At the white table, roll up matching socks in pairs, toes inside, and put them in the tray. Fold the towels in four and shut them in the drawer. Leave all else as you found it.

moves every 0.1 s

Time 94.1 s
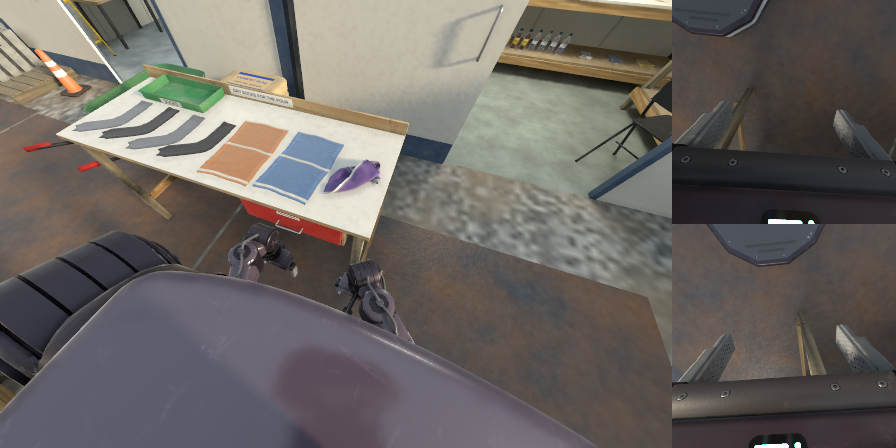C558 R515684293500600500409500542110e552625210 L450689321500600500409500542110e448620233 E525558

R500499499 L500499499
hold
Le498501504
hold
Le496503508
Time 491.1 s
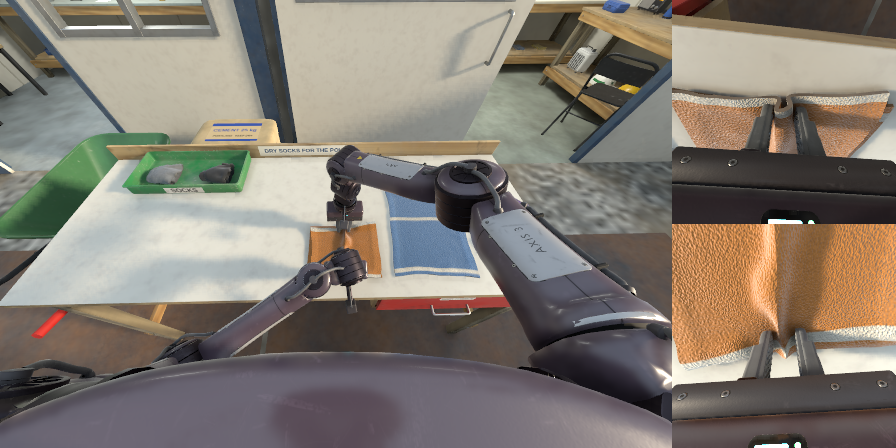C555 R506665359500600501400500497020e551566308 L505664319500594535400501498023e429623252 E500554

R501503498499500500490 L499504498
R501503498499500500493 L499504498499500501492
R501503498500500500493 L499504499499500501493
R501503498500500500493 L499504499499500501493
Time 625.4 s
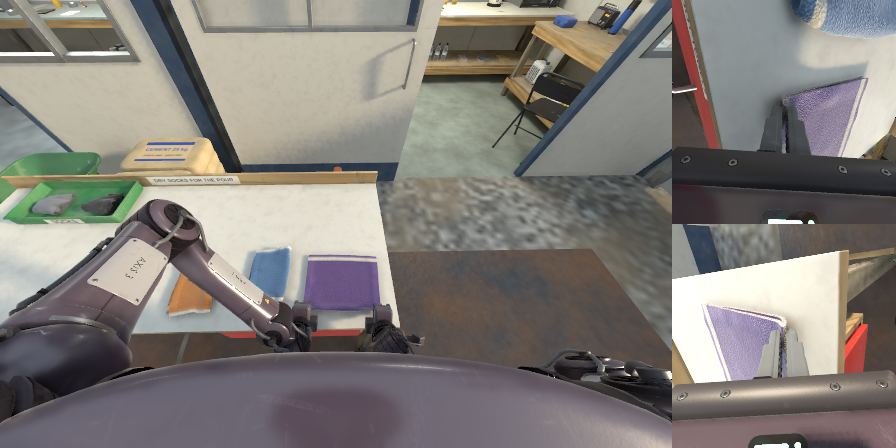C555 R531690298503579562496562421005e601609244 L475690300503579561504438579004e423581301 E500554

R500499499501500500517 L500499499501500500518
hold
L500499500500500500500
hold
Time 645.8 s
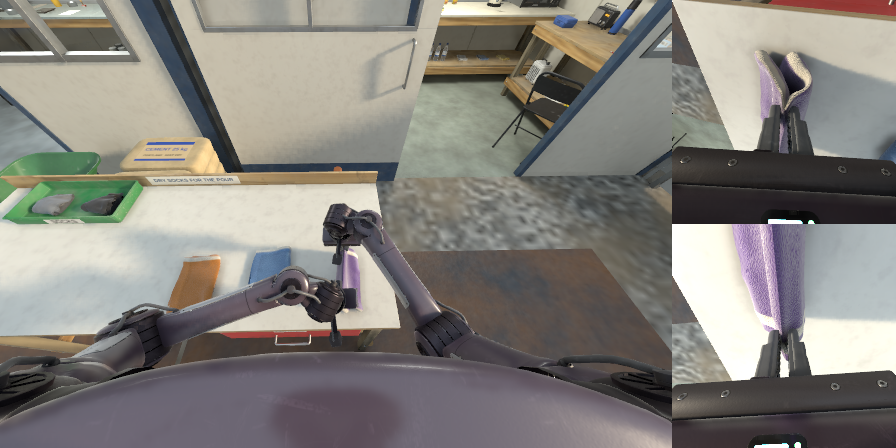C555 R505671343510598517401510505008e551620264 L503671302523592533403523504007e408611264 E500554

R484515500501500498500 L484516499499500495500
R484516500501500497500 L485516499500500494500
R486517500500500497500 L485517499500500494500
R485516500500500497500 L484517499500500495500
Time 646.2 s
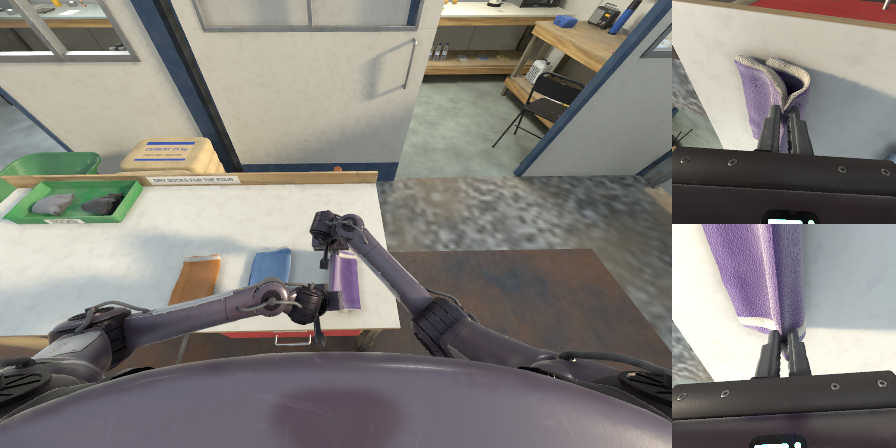C555 R498678344514598516401514505008e549617270 L496678303530590533405530504007e397604262 E500554

R484515500500500497500 L484517498500500495500e485489495
R484515500501500497500 L484516499500500495500
R483514501501500498500 L484515499500501495500
R485513500500500498500 L485515498500501496500
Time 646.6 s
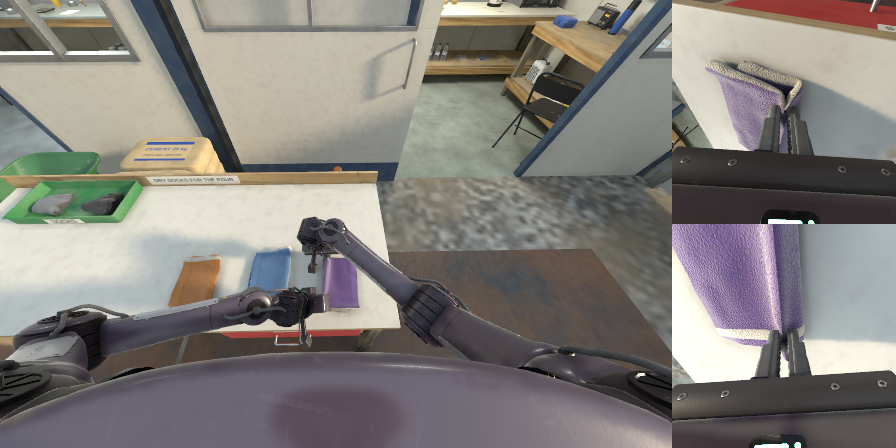C555 R490685344518597516402518505008e543612275 L489685303536587533407537504007e391600260 E500554

R487511500500500498500 L487513498500500496500
R491508500501500498500 L491510498499500497500
R495504500 L494507497
R499501499
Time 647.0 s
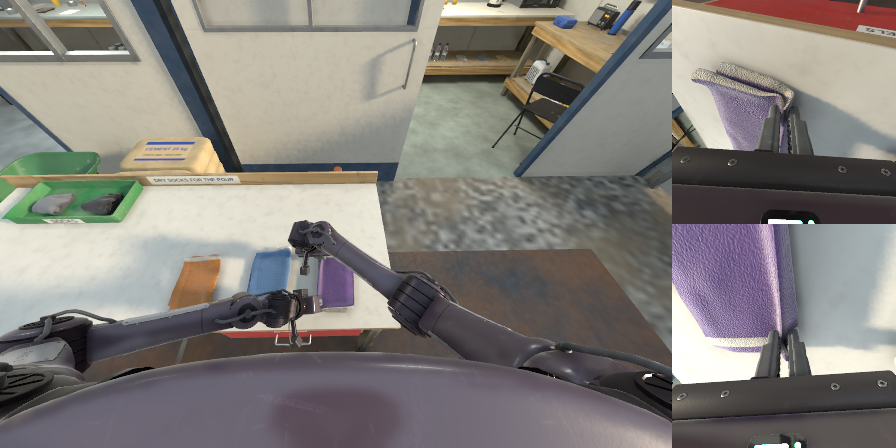C555 R486689344521596517402521505008e538609278 L484689303540586532409541504007e389598257 E500554

R500500499500500500500
L501502498
hold
R501500499
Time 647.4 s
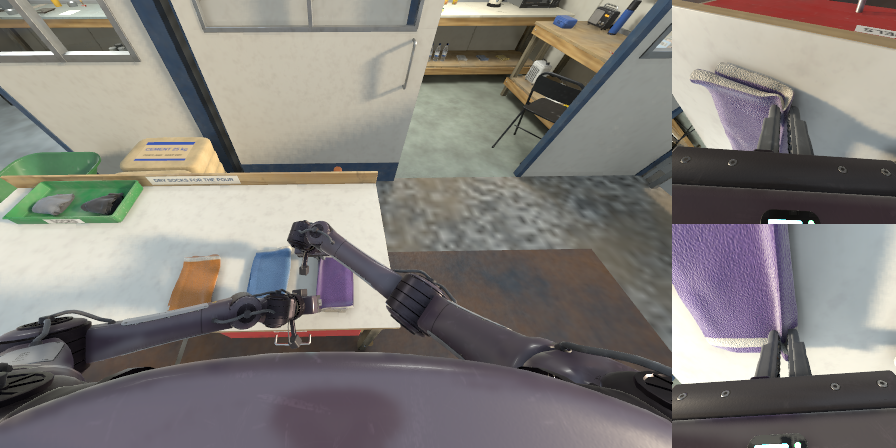C555 R486689345521596516402521505008e537609278 L484689304540586532409541504007e389598257 E500554

hold
L501499499500500500500
hold
hold
hold
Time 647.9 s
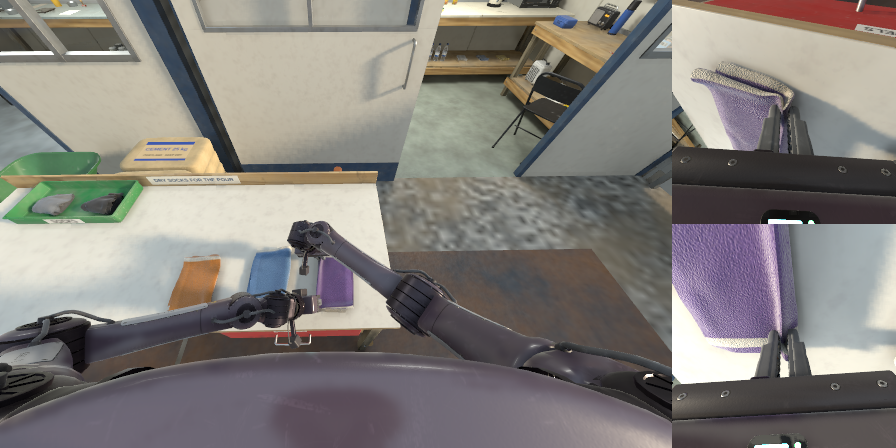C555 R486689345521596516402521505008e537609278 L484689304540586533409541504007e388598257 E500554

hold
L501499499
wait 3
R501500499500500500518 L501500499500500500519
hold
hold
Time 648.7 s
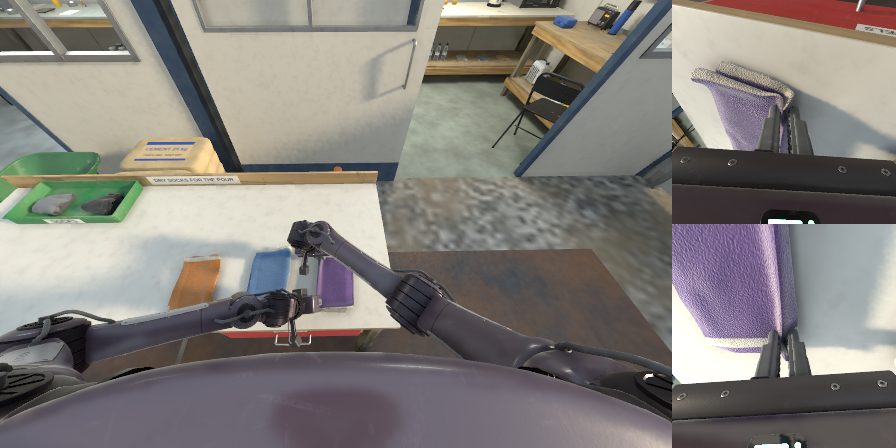C555 R486689345522596516402521505008e537609279 L484689304540586533409541504007e389598257 E500554

hold
hold
hold
hold
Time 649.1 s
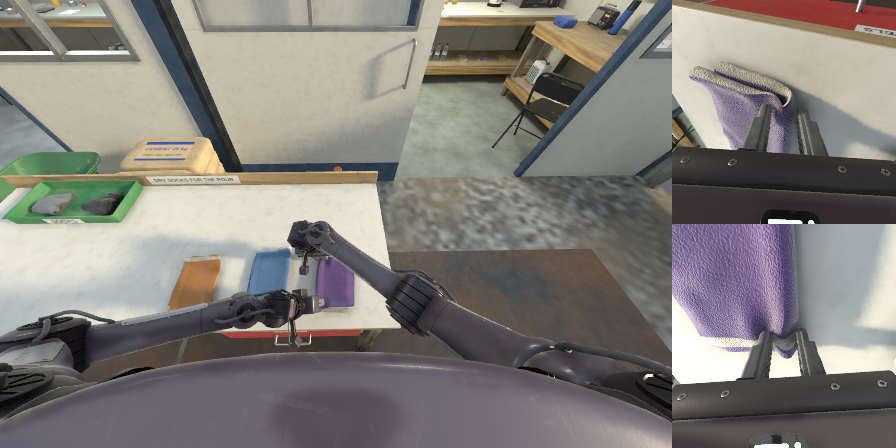C555 R486690344522596516402521505026e537609278 L484689303540586532409541504026e389598257 E500554

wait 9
R502499499
hold
hold
hold
hold
hold
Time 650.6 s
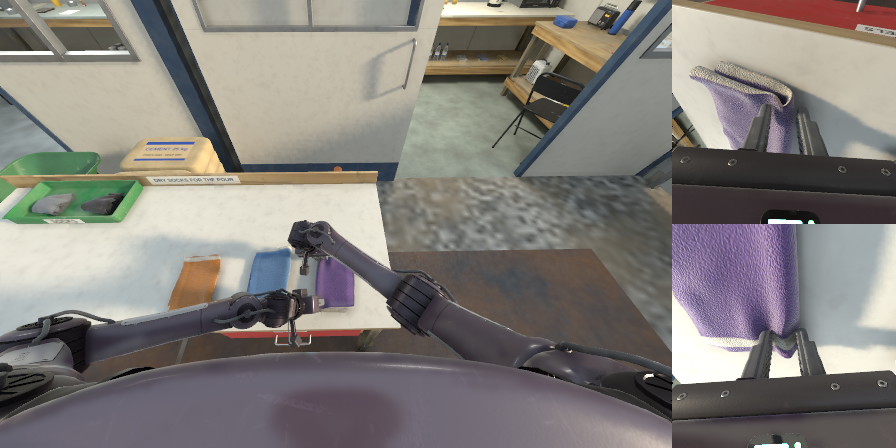C555 R486690344521596516402521505026e537609278 L484689304540586532409541504026e389598257 E500554

Re499494506
hold
R499498499500500501500 L499501498
R496498498500500502500 L496501498500500499500
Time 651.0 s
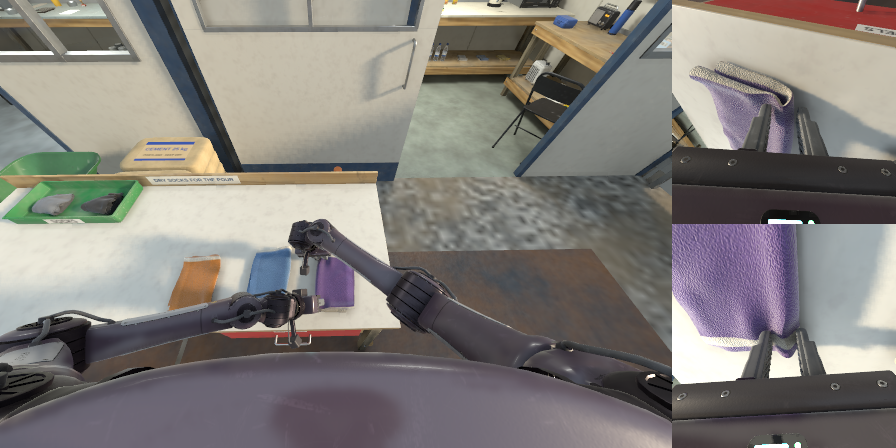C555 R486690344521596516402520505026e537608279 L484689303540586532409541504026e389598257 E500554

R492496498500500503500 L493499498
R490495498500500504500e496496503 L490497499500500499500
R489494499501499505500 L490495499
R490493500501499505500 L490494499
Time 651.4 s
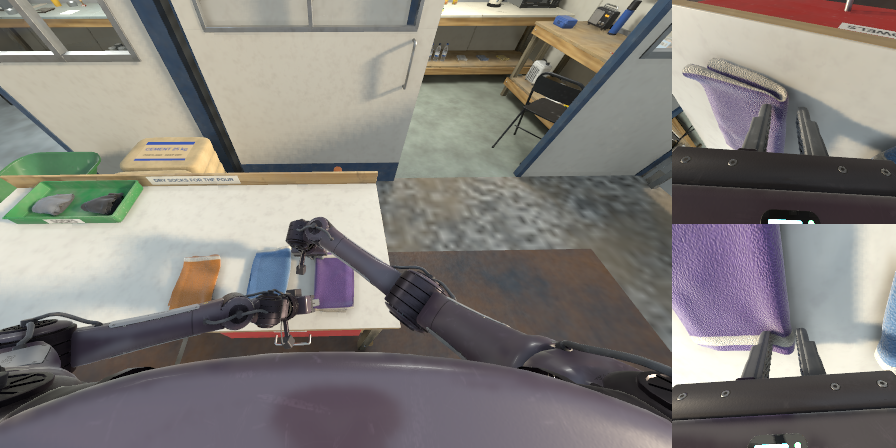C555 R481688344515597517401515505026e537608280 L479689303542585532410543504026e386595255 E500554

R491491499500500504500 L491491499
R491488499500500505500 L490488500500501502500
R492484499500500505500 L492484500500501504500
R495480499500500505500 L494481500500500507500
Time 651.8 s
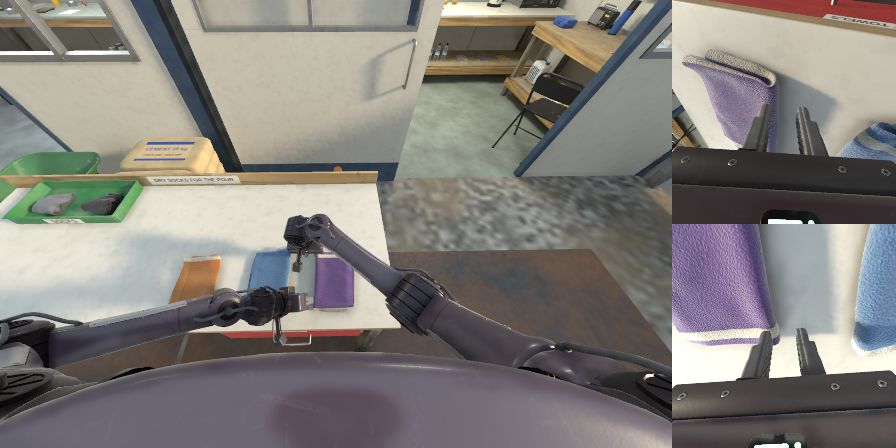C555 R477683345508598517400508505026e537609278 L475684303540586532409540505026e382591255 E500554

R496476499500500505500 L496477499501500509500
R499475499500500505500 L499475499501500510500
R500479499501500504500 L500480499500500508500
R501487498500500502500 L500487500500500505500
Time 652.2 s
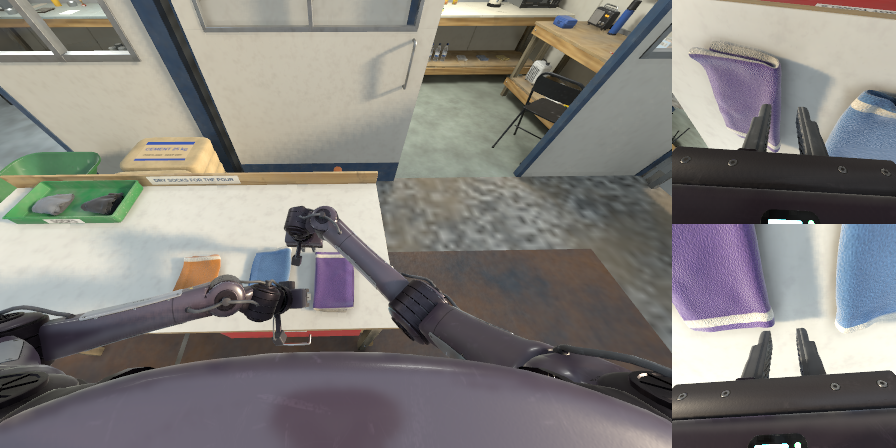C555 R475673345501598518400500504026e539611275 L474674303528590533404528505026e382590257 E500554

R501494499 L500494500
hold
hold
hold
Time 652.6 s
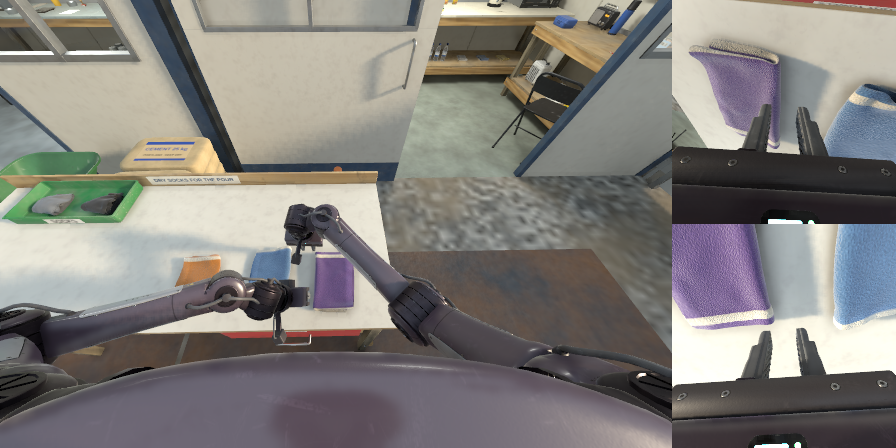C555 R475672344501599517400500505026e538611275 L473673304526591533404526505026e383590258 E500554

hold
R501499499e501494510
Re501489516
Re501487517
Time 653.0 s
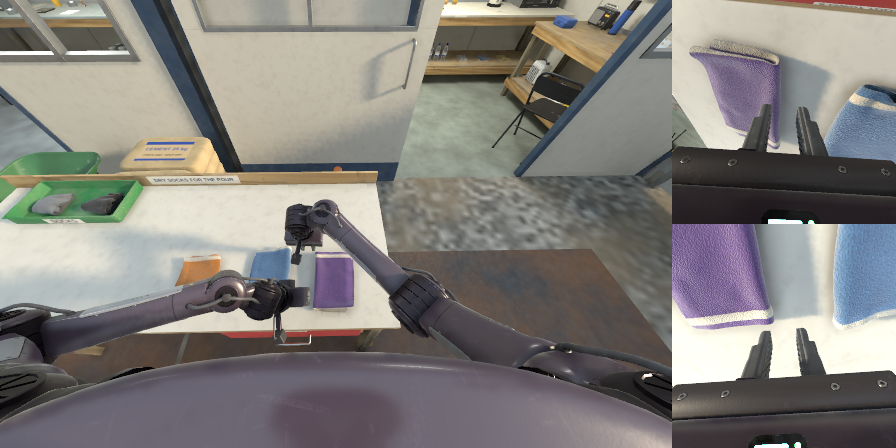C555 R475672345501598518400500504026e538609278 L473672304526591533404526505026e382590258 E500554

Re501487516
Re501486517
Re501488513
hold
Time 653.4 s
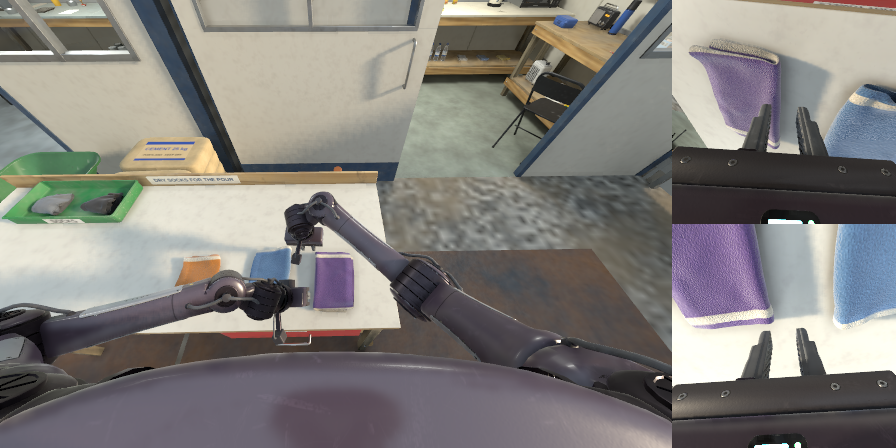C555 R475672345501598517400500505026e539605284 L473672304526591533404526505026e382590257 E500554

hold
hold
B497504500
B491512500
B484522500
